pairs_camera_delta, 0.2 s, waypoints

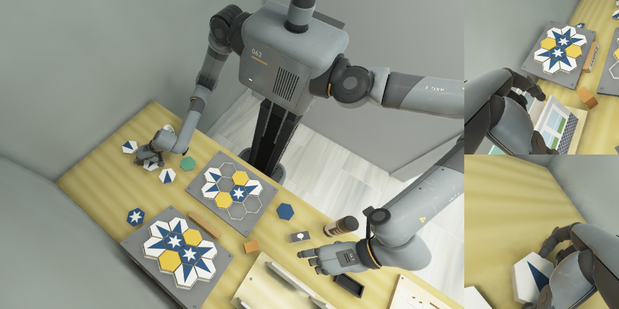R -373 39 1009, -3 46 89, -100 -7 0, 41, tips 17 6 120, 27 84 117, 6 43 73, -13 40 65. L 242 286 623, -8 45 89, 97 -17 18, 53, tips 17 0 124, 28 -94 125, 6 -44 75, -13 -40 67. Base. Camera 1845, 3 -46 -89

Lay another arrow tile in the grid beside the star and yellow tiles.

R: position x=+2 y=-2 z=-3 grip=-15 thumb thumb_x=+0 thumb_y=+9 thumb_z=-1 index index_x=-1 index_y=-10 index_z=-3 middle middle_x=+0 middle_y=+0 middle_z=-3 ring ring_x=+0 ring_y=+0 ring_z=-3 | L: position x=+0 y=+0 z=+0 grip=-1 thumb thumb_x=+0 thumb_y=+0 thumb_z=+0 index index_x=+0 index_y=+0 index_z=+0 middle middle_x=+0 middle_y=+0 middle_z=-1 ring ring_x=+0 ring_y=+0 ring_z=+0
